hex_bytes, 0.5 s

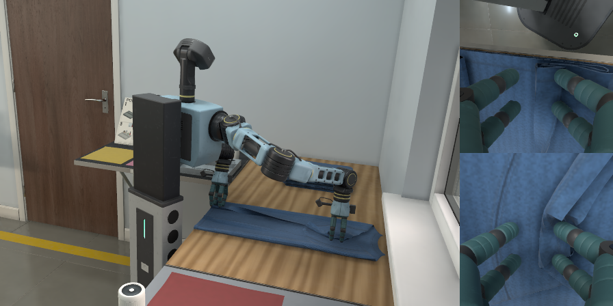R 431 750 1457, -4 99 -14, 26 14 95, 32, tips 18 -24 131, 19 24 131, -19 24 131, -19 -24 131. L -17 746 1697, -9 95 -30, 25 31 92, 32, tips 18 24 131, 19 -24 131, -19 -24 131, -19 24 131. Base. Camera 779, 1 30 96, 100 -5 0

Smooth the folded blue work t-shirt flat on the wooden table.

806725820800800800B5680080080080080080080080080080080080080C77D81D8C680F7F8B63800800800800800800800800800800800800800800800
